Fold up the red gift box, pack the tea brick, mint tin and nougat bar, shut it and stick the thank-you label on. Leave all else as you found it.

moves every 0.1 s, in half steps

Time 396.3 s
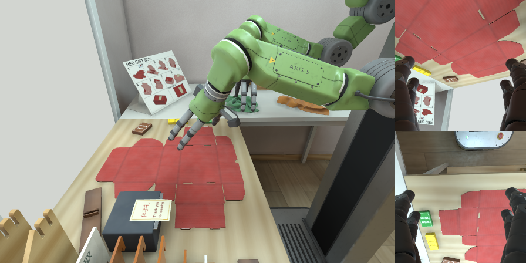C531 R545576440500600500500500400126t518426647i518574647m482574647r482426647e620532443 L496572376468588536431505428126t518574647i518426647m482426647r482574647e593531346

L466486472461542501500
L469482470463540502500
L471480471467540500500
L472478473470538499500
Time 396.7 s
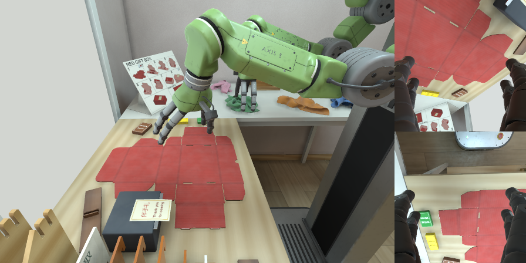C531 R546576440500600500500500400126t518426647i518574647m482574647r482426647e620532443 L489568369477595521412489453126t518574647i518426647m482426647r482574647e580527347

L474476473472536499500
L478476476474532498500
L481478479478530498500
L485480479480528497500
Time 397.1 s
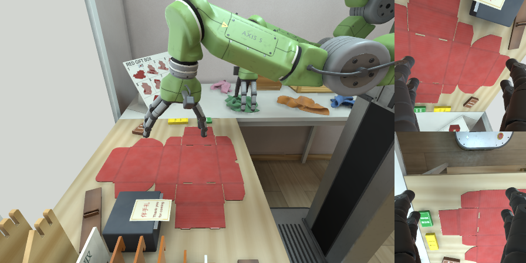C531 R546576440500600500500500400126t518426647i518574647m482574647r482426647e621532443 L484564364482598510404485476126t518574647i518426647m482426647r482574647e570522349

L487482482482526497500
L489484484486522498500
L492486488490516498500
L493488491492512499500
